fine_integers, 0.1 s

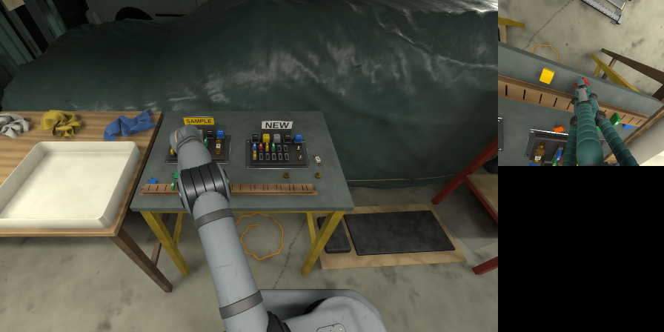R 499 341 20, 0 0 -100, -91 42 0, 5. Base. Head 0 49. Camera 17 168 759, 66 0 -75, 0 -100 0
49918,34131,1997,-16922,26444,64,500,0,0,0,14,8508

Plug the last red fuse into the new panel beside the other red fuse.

49826,34040,1702,-16979,26531,23,729,-1,20,0,22,8508
